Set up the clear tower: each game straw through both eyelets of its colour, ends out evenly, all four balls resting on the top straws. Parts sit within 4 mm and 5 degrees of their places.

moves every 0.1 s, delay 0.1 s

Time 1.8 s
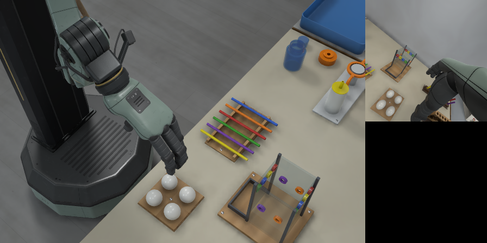C553 R483696382500600500581500442115t519487648i527625649m505626650r484626645e434704448

hold
B501500502
B503500509
B506500518
B508500527
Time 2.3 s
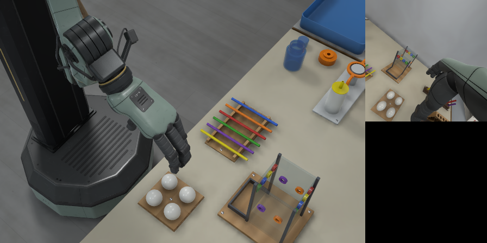C553 R487696384500600500583500444115t519487648i527625649m505626650r484626645e437704448

R502500501 B511500535
R502500501 B514501543
B516501549
B517501553
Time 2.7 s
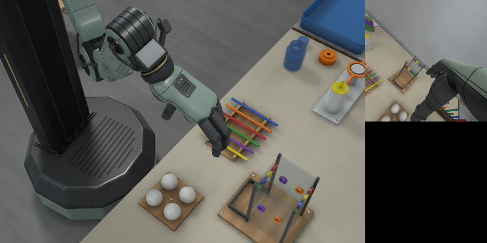C553 R511696396500600500589500455115t519487648i527625649m505626650r484626645e453704452

R501500501 B518501557
B520501561
B521501563
B521501564
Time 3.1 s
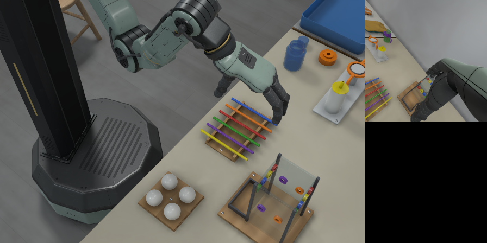C553 R538696414500600500595500470115t519487648i527625649m505626650r484626645e468704459

B520501564
B520501562
B519501560
B518501556
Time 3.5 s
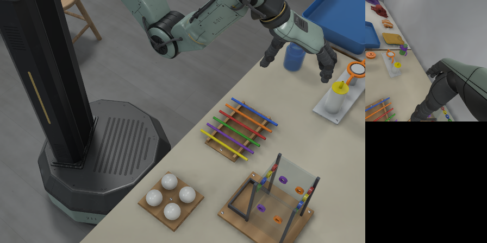C553 R569696445500600500600500492115t519487648i527625649m505626650r484626645e494704475

B516501550
B514501543
B512501536
R499499499 B510501529
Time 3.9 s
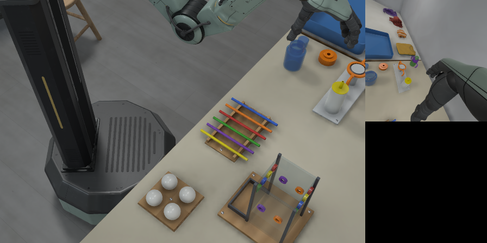C553 R586696468500600500600500505115t519487648i527625649m505626650r484626645e506704488

B507501521
R499500499 B504501512
R498500498
hold
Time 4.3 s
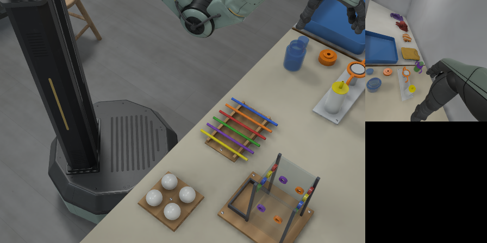C553 R590696475500600500600500510115t519487648i527625649m505626650r484626645e510704491

hold
hold
hold
R500501500
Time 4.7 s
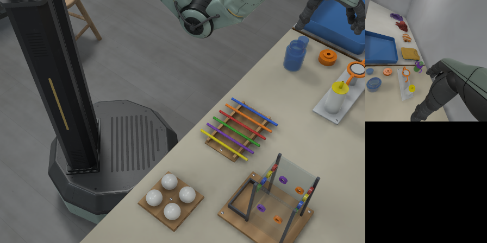C553 R590696474500600500600500510115t519487648i527625649m505626650r484626645e510704491

R500505500e500505500
R500512500e500513500
R500520500e500520500
R500525500e498524501
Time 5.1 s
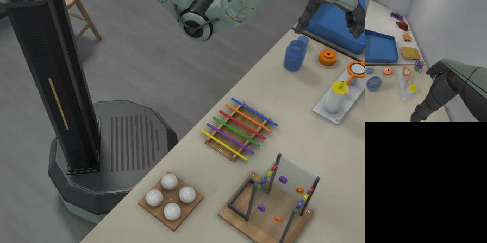C553 R590702474500600500600500510115t519487648i527625649m505626650r484626645e510709491

R500525500e498523501
R500521500e499521501
R500519500e500519500
R500519500e500519500
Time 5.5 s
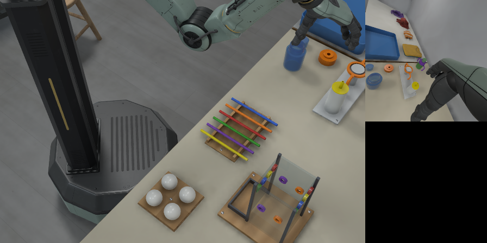C553 R590712474500600500600500510115t519487648i527625649m505626650r484626645e509719492

R500518500e500519500
R500518500e500519500
R500516501e501518500
R499511501e503515499
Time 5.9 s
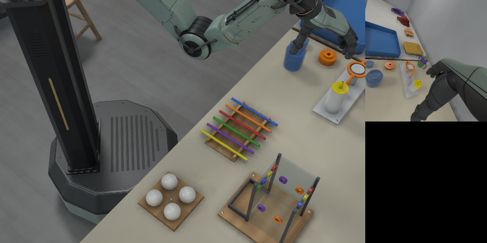C553 R590720474500600500600500510115t519487648i527625649m505626650r484626645e509727491

R500504500
hold
hold
hold
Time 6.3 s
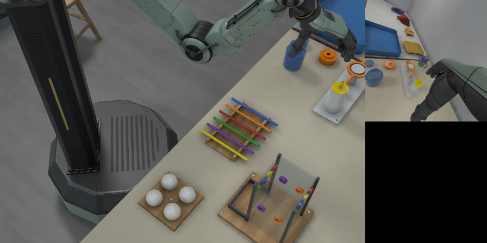C553 R590721474500600500600500510115t519487648i527625649m505626650r484626645e510729491

hold
hold
Ri498500500m500489500r500496501
Ri496500500m500459491r500473498
Ri494500499m501435465r501433476
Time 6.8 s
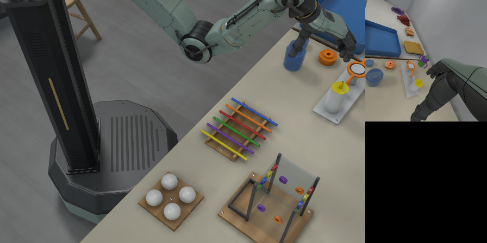C553 R590721474500600500600500510110t519487648i525625649m505608649r484616646e510729491

Ri494500499m503445447r502431446
Rm501472457r503459441
Rm501493476r502489461
Rm501499490r501501487
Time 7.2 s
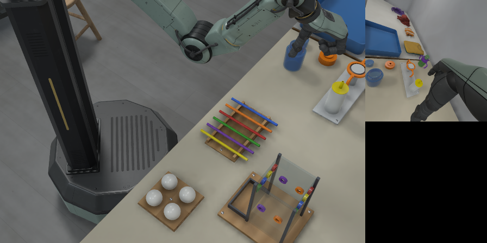C553 R590721474500600500600500510083t519487647i520625648m507553597r486548588e510729491

Rr500500495
Rr500500498
hold
R493504501498498499500t500503501i500490502
R482510502495495497500t500507501i500487502
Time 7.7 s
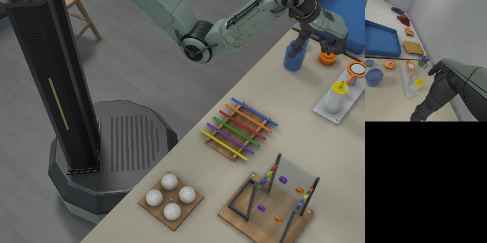C553 R590721474500600500600500510083t519487647i519625648m508553590r487548580e510729491

R472516502492492494500t500509501i500486501
R466520503490490493500t500510500i500489500
R463522503489489493500t500510500i500489500
R462523503489488493500t500511500i500490500
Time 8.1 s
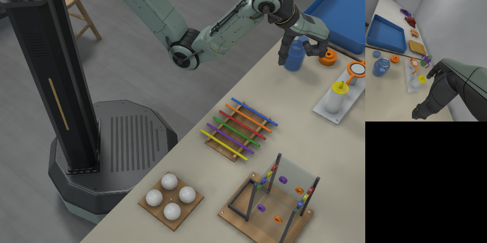C553 R579727475509599489598494521064t520497649i519608650m508553590r487548580e499740494

R462524503489488493500t500511500i500489500
R462524503489489493500t500511500i500489500
R461524503489489493500t500511500i500489500
R461524503489489494500t500510500i501490500
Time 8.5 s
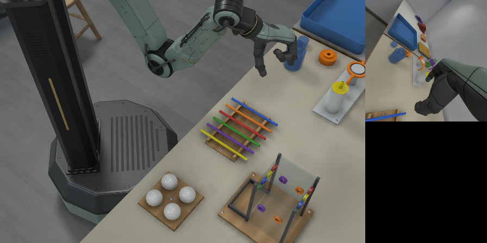C553 R561739475526593473590487542041t520512649i519592650m508553590r487548580e474758503

R462524502489489494500t500510500i501490500
R463524502489489493500t500510500i501489500
R462524502489488493500t500510500i501489500
R462524502489489493500t500510500i500495500
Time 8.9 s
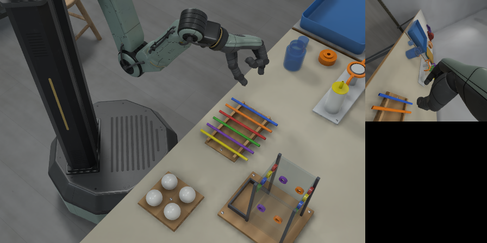C553 R544749476542583464580486559022t520525649i521579650m508553590r487548580e451766515

R465527501489490493500t500511500i500495500
R470533499490490494500t500511500
R480535498493493496500t501507498i502490498m500500499r500500499
R493532497496497499500t500500499i500499500m500499500r500499500
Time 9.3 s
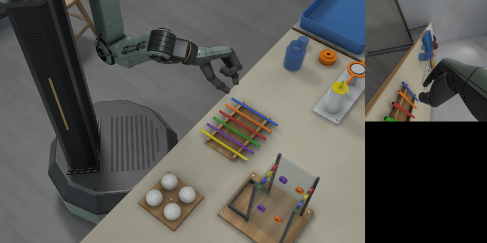C553 R531759476555573459569488572007t520537649i521573650m508553590r487548580e436767529

R500523497t500501500r500500501
Rt500507498i501494498m500500499r500500499
R500502500500500500500t501519494i503481493m500500496r500500497
Rt499499501i499503501m499500500r500501500
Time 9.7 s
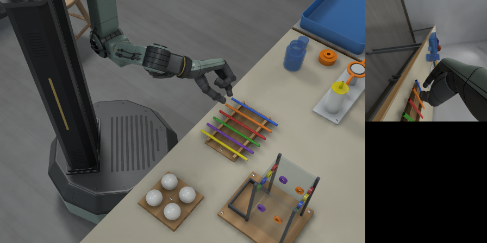C553 R530769475557571458567490574001t520541648i522569649m508552589r487548580e432767534

R500500500t500498501i500503501m500500501r500500501
R501505499t500494503i499509503m500500503
R502515498t500497501i499505501m500500501
R503520498
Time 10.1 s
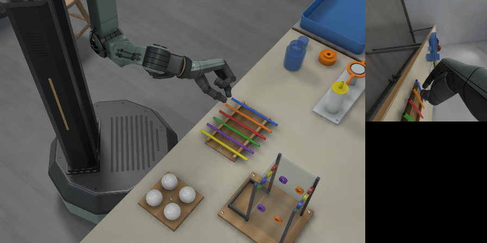C553 R530770475557571458567489574000t520543648i522567649m508552589r487548579e432767535

R503519498
R502514498
R501506498
hold
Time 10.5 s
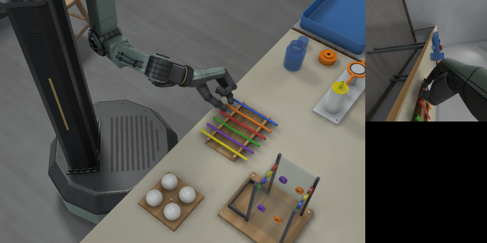C553 R531778474557571459566489574002t520541648i521572650m508552590r487548579e431767536

R500500500
hold
hold
Rt500503500i500497500
Rt500504500i501496500
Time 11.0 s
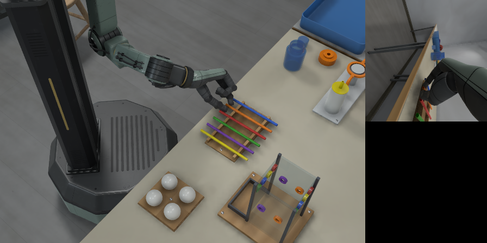C553 R531778474557571458567489574002t520541648i521572650m508552590r487548579e431767536

Rt500504500i501495500
Rt500504500i501495500
Rt500501499i500498499
Rt500502499m500500498r500500498
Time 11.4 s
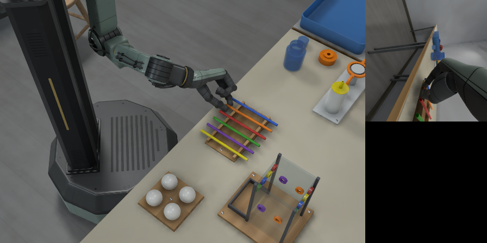C553 R531778474557571458567489574000t520544649i522568651m508552590r487548579e431767536

Rm500500497r500500497
Rt500503500i500497500m500500496
Rr500501498
hold
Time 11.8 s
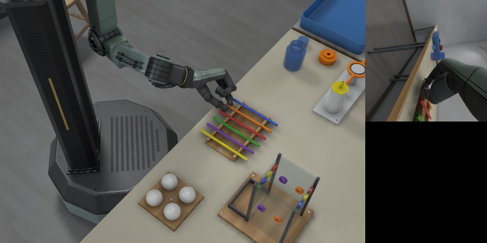C553 R531778474557571458567489574000t520544649i522568650m508552586r487548577e431767536

hold
R501484500500501500500
R504470498500502501500
R514471492500508501500
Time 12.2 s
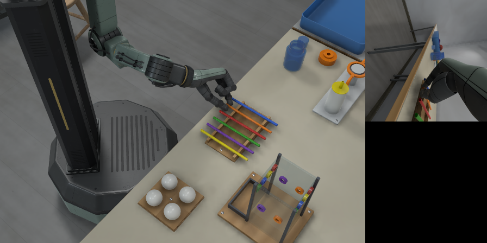C553 R531775474557571458567489573000t519544649i522567651m508552585r487549576e431767535

R524479486500514501500
R529486484499516501500
R531491483499517501500
R532494483499518501500
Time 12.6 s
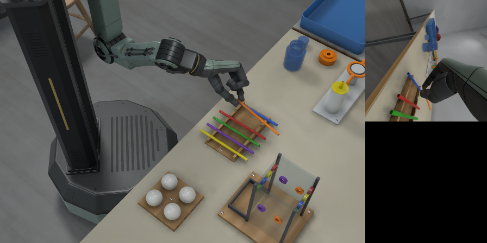C553 R541765467545572447581492558000t519544649i522567651m508552585r487549576e440767525

R532495483499518501500
R532494483499518500500
R532494482499518500500
R532495482499518501500
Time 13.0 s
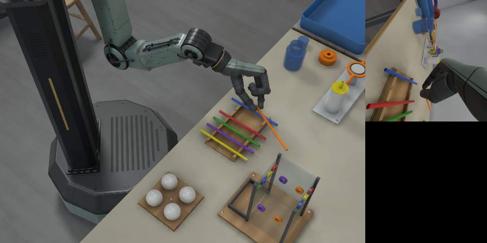C553 R555762459527572436594494533000t519544649i522567651m508552585r487549576e452766519

R533495482499518501500
R533495482499518501500
R532495482499518501500
R532495481499518501500
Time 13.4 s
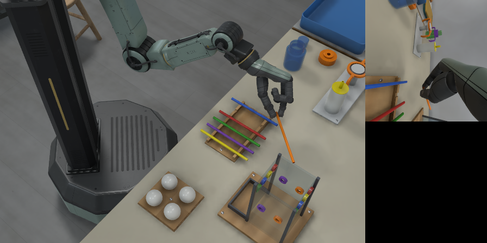C553 R567760451510572431599496509000t519544649i522567651m508552585r487549576e465763514

R532495481499518501500
R532495481499518501500
R532495481499518501500
R531495482499517501500
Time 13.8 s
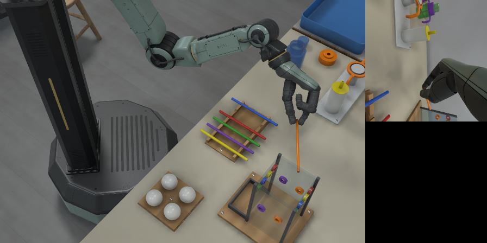C553 R582758442486571431597497477000t519544649i522567651m508552585r487549576e490752509

R530496482499516501500
R527496483499514501500
R524497485499513501500
R521497486500512501500
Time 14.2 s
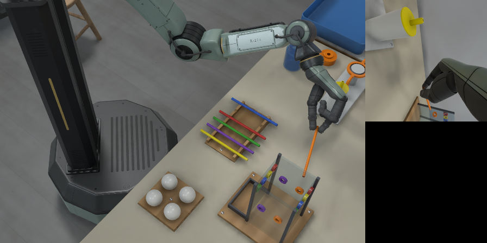C553 R594755434468570436589499455000t519544649i522567651m508552585r487549576e507737506

R518498487500510501500
R515498489500508501500
R513499490500507500500
R513498490500508500500
